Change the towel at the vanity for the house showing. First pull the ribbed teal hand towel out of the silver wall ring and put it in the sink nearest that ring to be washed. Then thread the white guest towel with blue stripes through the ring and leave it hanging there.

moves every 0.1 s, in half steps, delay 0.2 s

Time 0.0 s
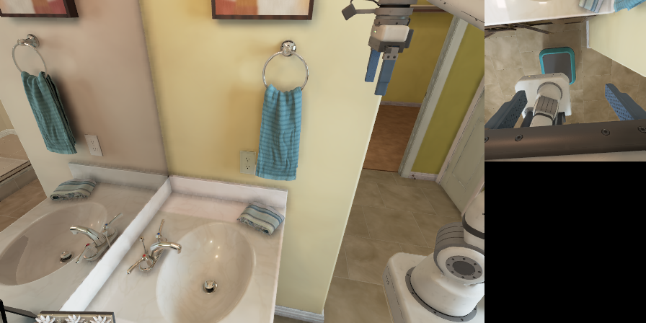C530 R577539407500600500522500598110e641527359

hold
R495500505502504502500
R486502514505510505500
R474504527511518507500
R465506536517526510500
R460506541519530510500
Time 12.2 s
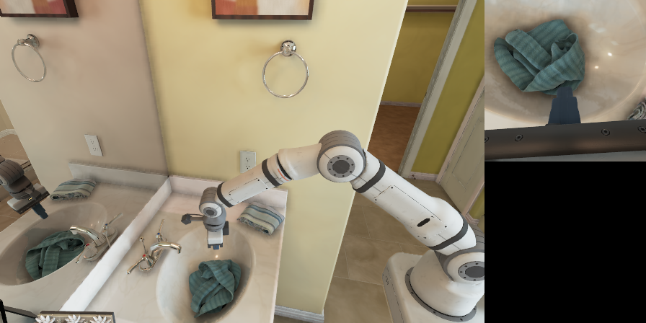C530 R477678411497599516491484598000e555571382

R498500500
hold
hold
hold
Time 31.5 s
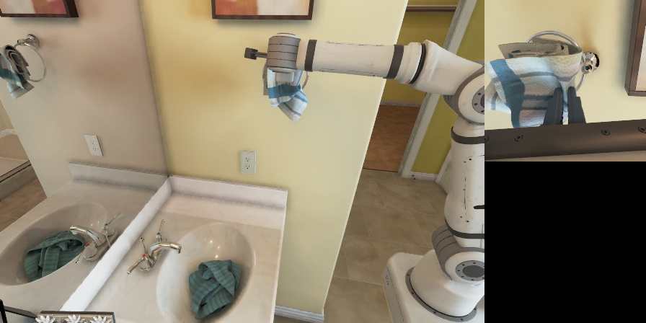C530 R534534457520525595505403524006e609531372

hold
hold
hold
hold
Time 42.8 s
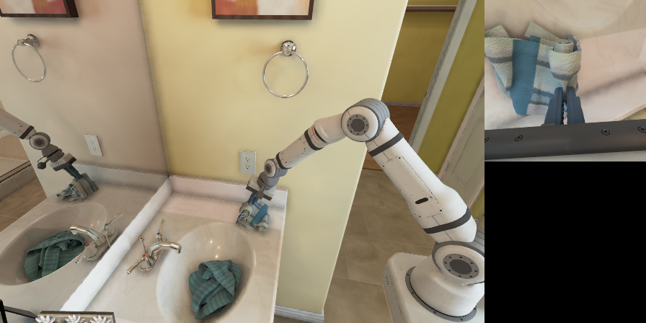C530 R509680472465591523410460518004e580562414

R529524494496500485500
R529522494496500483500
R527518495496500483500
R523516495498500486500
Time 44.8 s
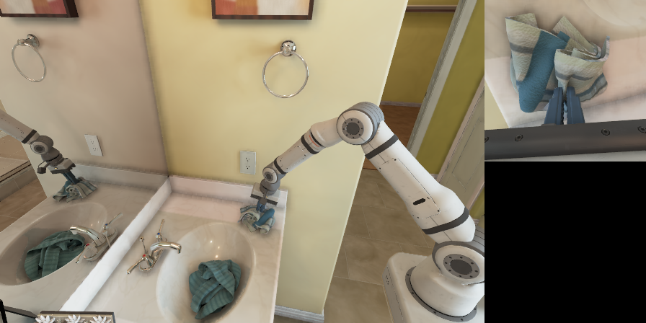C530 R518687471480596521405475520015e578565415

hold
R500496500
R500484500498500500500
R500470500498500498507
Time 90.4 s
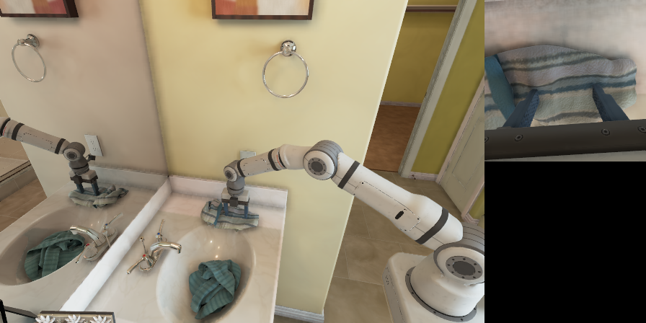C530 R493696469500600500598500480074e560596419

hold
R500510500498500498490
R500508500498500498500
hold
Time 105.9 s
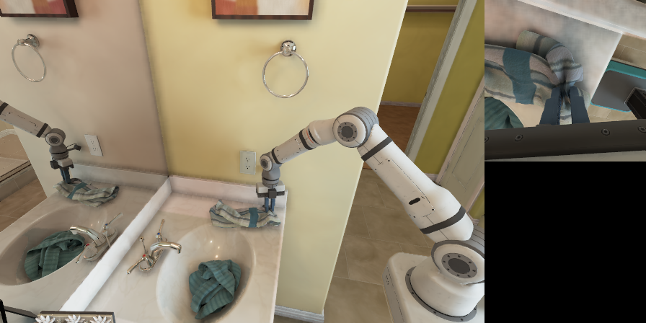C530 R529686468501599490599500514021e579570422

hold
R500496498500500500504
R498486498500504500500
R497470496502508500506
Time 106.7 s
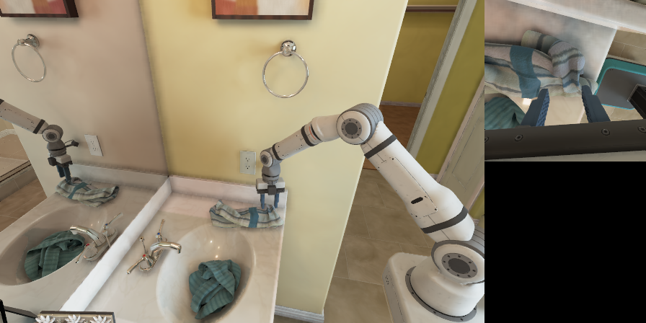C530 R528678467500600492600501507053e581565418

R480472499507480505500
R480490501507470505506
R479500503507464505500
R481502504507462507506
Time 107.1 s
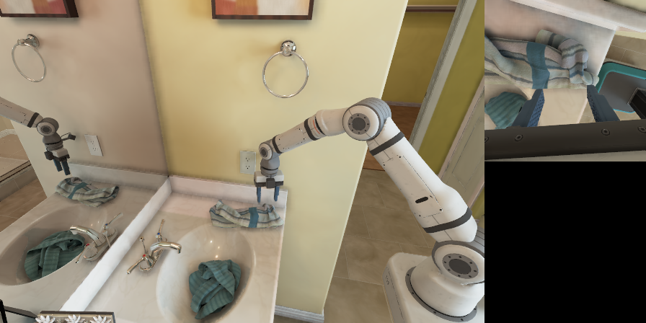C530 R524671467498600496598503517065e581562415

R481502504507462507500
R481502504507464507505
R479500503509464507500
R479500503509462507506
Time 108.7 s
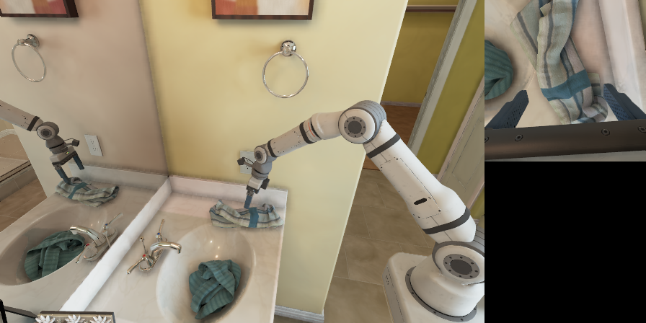C530 R508672469477597506532502595109e579564414

R492500501
hold
R500500500500500500500
hold
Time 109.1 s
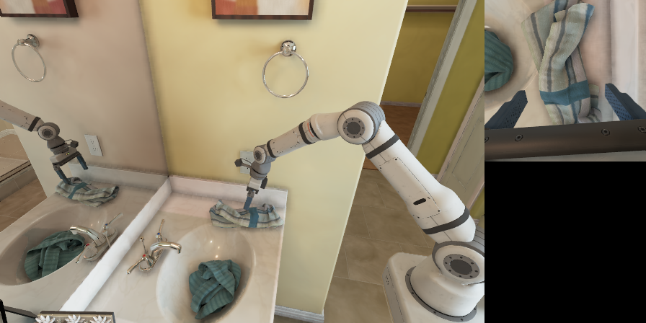C530 R506672469475597506521500598109e578564415

R500502500500500502500
R496512499501498508500
R490524499502498516500
R482540500505496527500
R476550499506496533500
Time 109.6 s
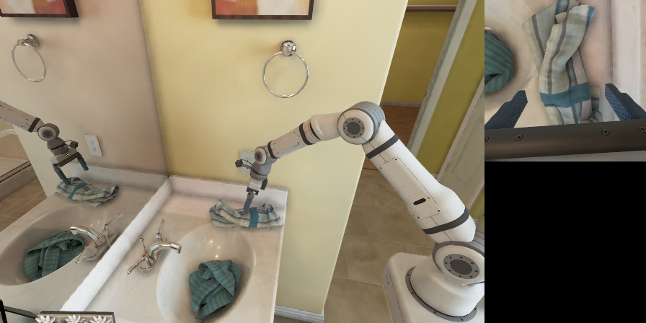C530 R505675469469595506520500598109e578565415

R478552499506496533500
R482546500506496529500
R484542502505496527500
R480542501505498523500
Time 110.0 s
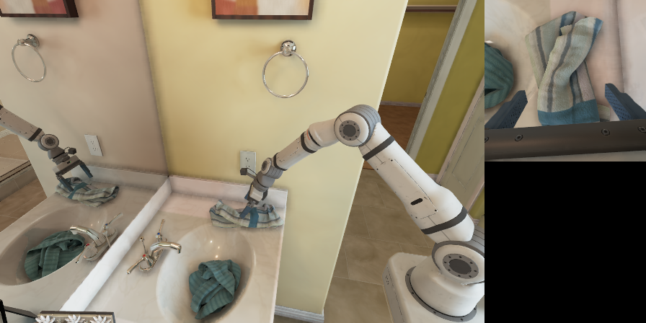C530 R500686469448585508516500599109e577569419

R477542503504498519500
R478536499
R484530498
R489524494
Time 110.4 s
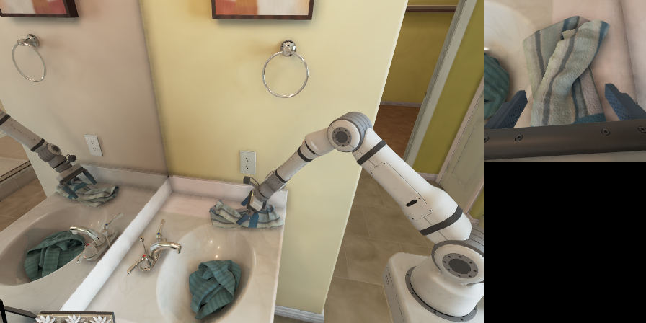C530 R496693469439579509515500599109e575576423

R493520493
hold
R500504498
hold
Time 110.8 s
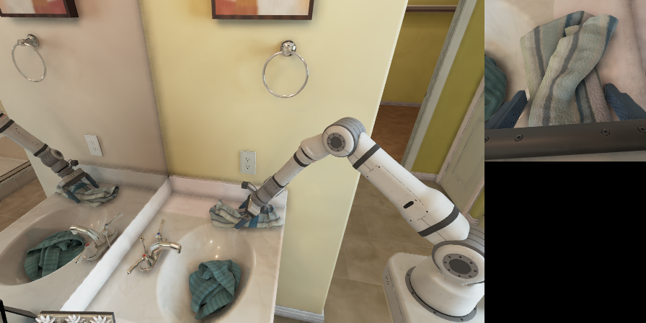C530 R495697468439579509515500599109e573579423

hold
hold
R500500500500500500486
hold
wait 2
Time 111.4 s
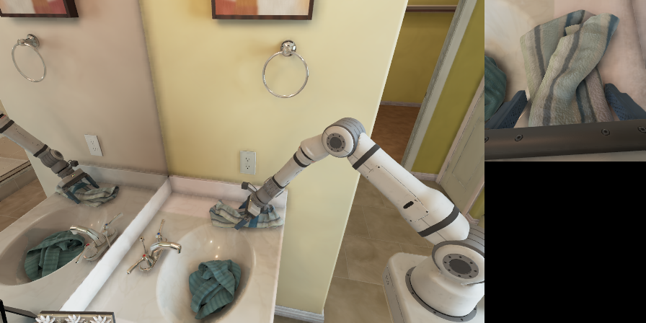C530 R495697468439579509515500599108e573579423

hold
hold
R500500500500500500490
R500500500500500500490
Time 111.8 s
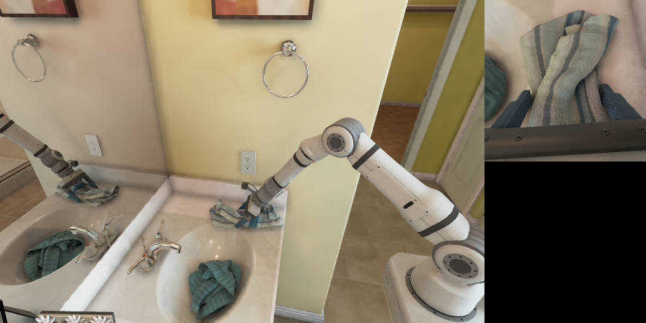C530 R495697468439579509515500599095e573579423

R500500498500500500493
hold
hold
hold
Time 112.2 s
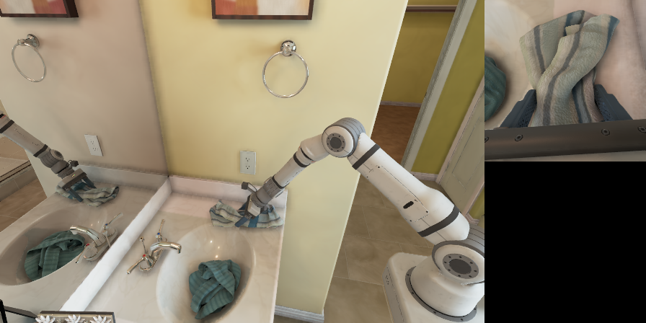C530 R495697468439579509515500599080e572579423

R500500500500500500490
R500500500500500500490
R500500500500500500496
hold
hold
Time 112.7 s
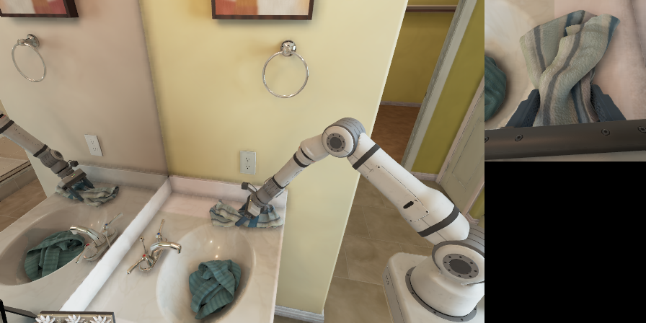C530 R495697468439579509515500599067e572579423

hold
R500500500500500500490
R500500500500500500490
R500500500500500500495
hold
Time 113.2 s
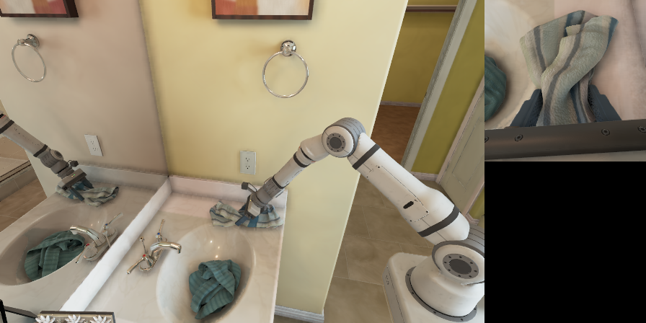C530 R495697468439579509515500599057e572579423

hold
hold
R500500500500500500490
R500500500500500500490
R500500500500500500495
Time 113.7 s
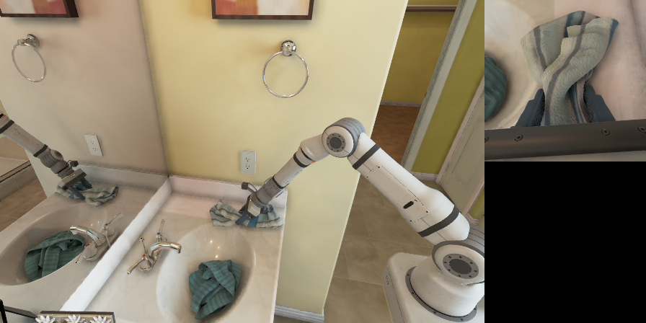C530 R495697468439579509515500599048e572579423

hold
hold
hold
R500500500500500500490
R500500500500500500490
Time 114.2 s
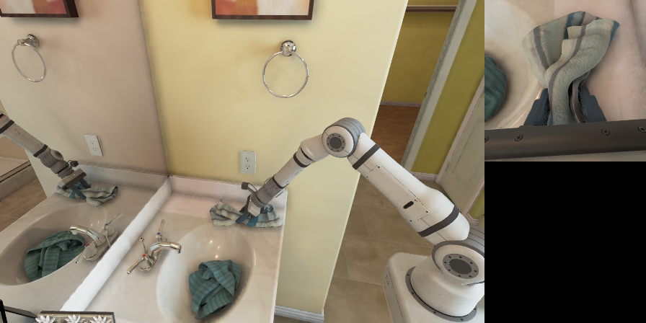C530 R495697468439579509515500599039e572579423

R500500500500500500494
hold
R502500500498500500490
R502500500498500500490
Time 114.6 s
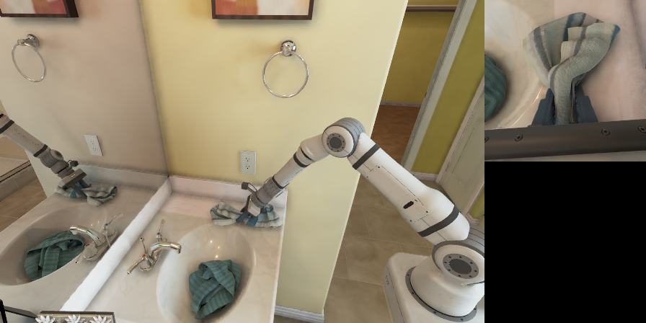C530 R495697468439579510515500599025e572579423

R500500500500500500491
R500502500500500500492
R500502500500500500493
R500502500500500500493
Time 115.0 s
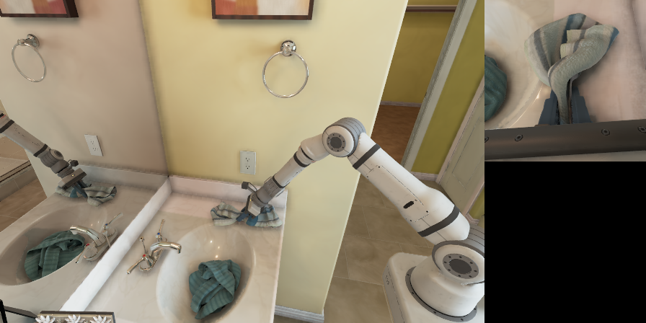C530 R495697468439579509515500599013e573579423

R500502500500500500493
hold
hold
hold
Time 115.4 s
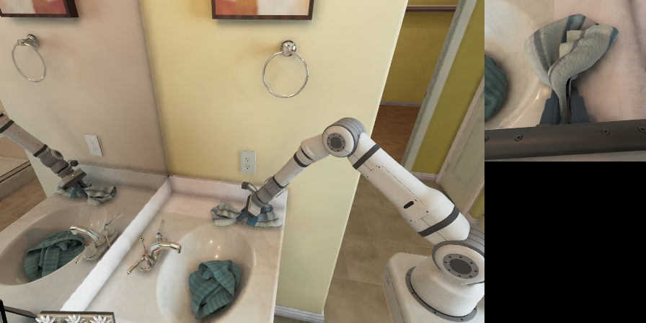C530 R495697468439578509515500599012e573579423

hold
R500486498499502496500
R501468496499504494500
R503446492499506492500
R506432489497508490500
R506420489497510490500
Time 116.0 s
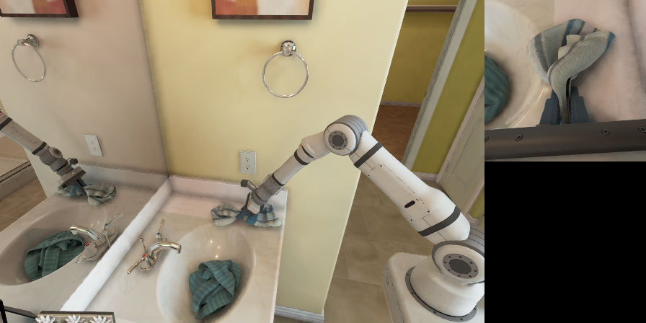C530 R495692468442581510517500599012e574574420

R506418489498512488500
R508416487498514488500
R510414487497516490500
R512410485497520492500
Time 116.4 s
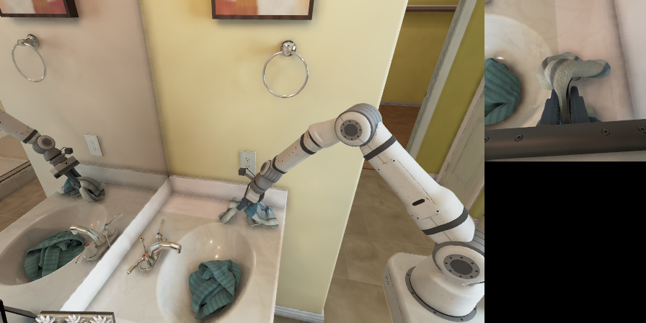C530 R496675465449585513524500597012e578563413

R514406484497524494500
R514400482499528496500
R519396480498532498500
R521392480500536498500
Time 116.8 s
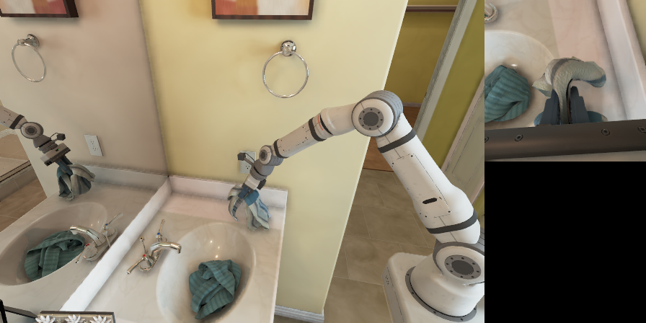C530 R499656462455588518538500593012e585552404

R523392479500538500500
R523392479502538500500
R523392479502538502500
R523390479502540502500
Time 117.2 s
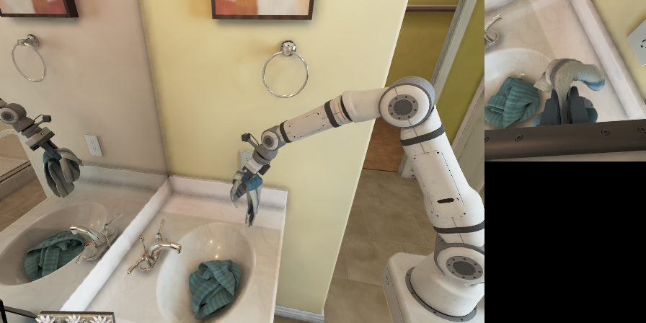C530 R503634457461587529558500581012e594542392

R523390479500540502500
R525390481502540500500
R526392485504540501500
R528392489508540501500
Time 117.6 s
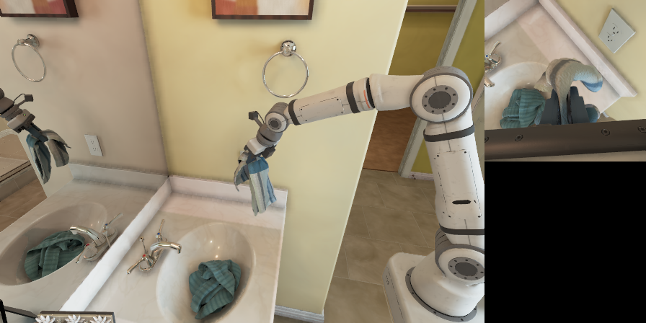C530 R508612453468587539577500564012e602535383

R530392490510540503500
R531394494512540504500
R531396496514540502500
R531398498514540502500
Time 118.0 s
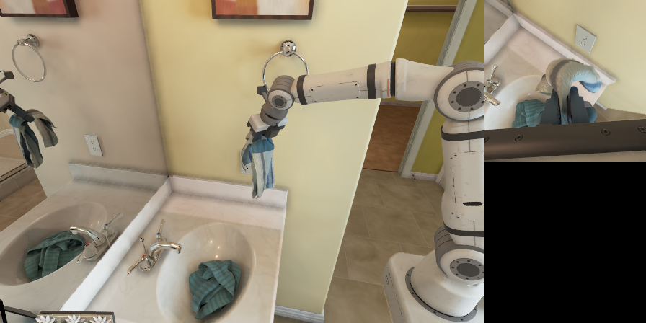C530 R514590451478583551591498542012e608532377

R531400498516538502500
R533400498516538502500
R533402498516538502500
R533402498514540502500
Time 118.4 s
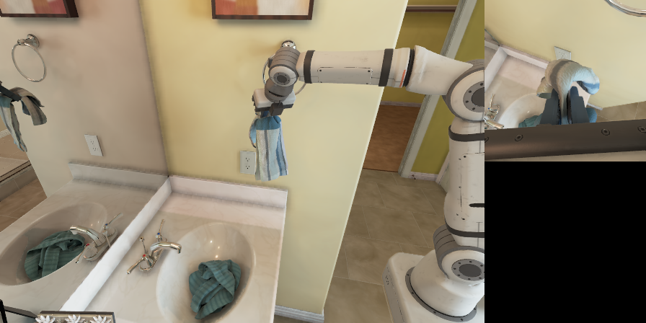C530 R520569450491577563598497517012e610531374

R533402498514540502500
R531408498514536502500
R527420497514532502500
R520440499510524501500
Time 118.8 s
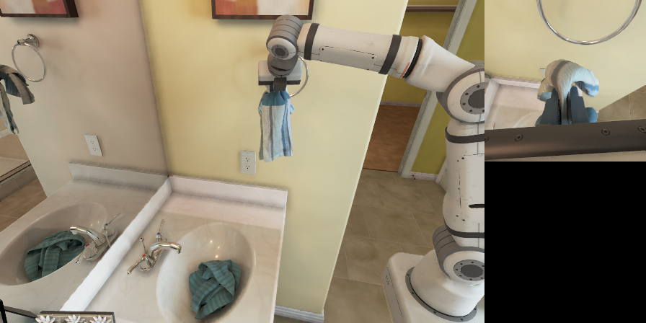C530 R527550449506571571600499492012e606532374

R512460500506518501500
R508480499
hold
hold
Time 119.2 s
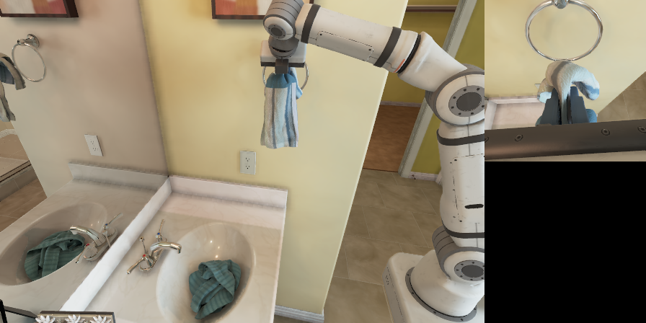C530 R530541449514567573598500481012e602534375

hold
R500500502500504500500
hold
hold
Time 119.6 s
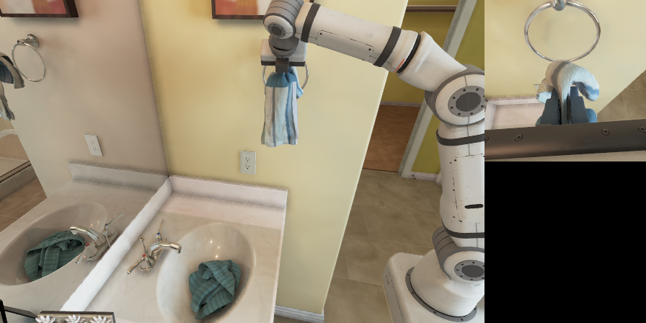C530 R530541449514567573598500481012e602534375

hold
R502498498500504500500
hold
hold
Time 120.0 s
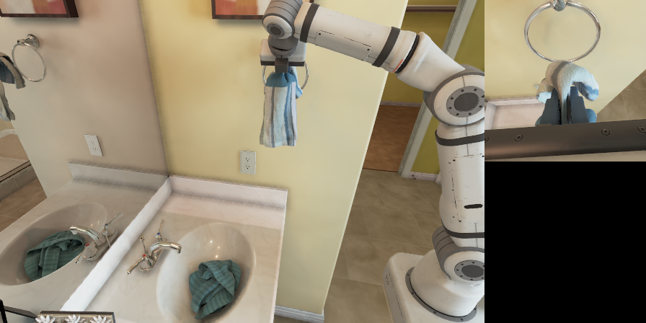C530 R530540449515567573598500480012e602534375

R502500500
hold
hold
hold
